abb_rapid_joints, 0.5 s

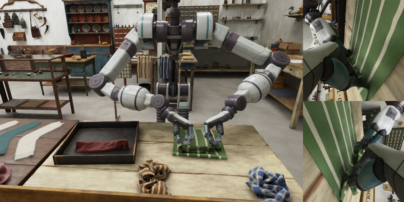R joints 53 35 -73 110 14 -35 -23, 636 62 839, 76 3 -65, -3 100 2, 0, tips 19 48 154, 25 65 155, 6 63 156. L joints 47 65 -67 114 39 -13 -44, 613 215 841, 77 -2 -64, 1 100 -1, 0, tips 20 -48 154, 26 -64 155, 6 -60 154. Torso joints 533. Base. Camera 1499 11 1402, -93 -11 -36, -11 99 -2
T_ROB_R: MoveAbsJ [53.4,35.5,-73.2,109.6,13.5,-35.4,-22.7], vmax, fine, tool0;
T_ROB_R: g_MoveTo 0.0;
T_ROB_R: Set_thumb [18.9,48.1,154.2];
T_ROB_R: Set_index [25.3,65.2,155.3];
T_ROB_R: Set_middle [6.1,63.2,155.6];
T_ROB_L: MoveAbsJ [47.0,64.9,-67.4,114.0,38.5,-12.6,-43.8], vmax, fine, tool0;
T_ROB_L: g_MoveTo 0.0;
T_ROB_L: Set_thumb [20.1,-48.0,153.8];
T_ROB_L: Set_index [25.8,-63.7,154.8];
T_ROB_L: Set_middle [6.0,-59.7,153.5];
Set_torso [532.8];
Set_base [0.0,0.0,0.0];

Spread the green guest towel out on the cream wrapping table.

T_ROB_R: MoveAbsJ [52.6,35.5,-72.9,109.9,12.6,-35.5,-22.4], vmax, fine, tool0;
T_ROB_R: Set_thumb [24.1,74.3,144.1];
T_ROB_R: Set_index [28.2,46.9,148.5];
T_ROB_R: Set_middle [6.5,54.7,151.1];
T_ROB_L: MoveAbsJ [45.3,64.9,-66.2,114.2,37.1,-12.5,-43.2], vmax, fine, tool0;
T_ROB_L: Set_thumb [24.0,-72.3,144.6];
T_ROB_L: Set_index [28.5,-46.2,148.4];
T_ROB_L: Set_middle [6.3,-54.9,150.9];
Set_base [-0.1,-0.1,0.0];
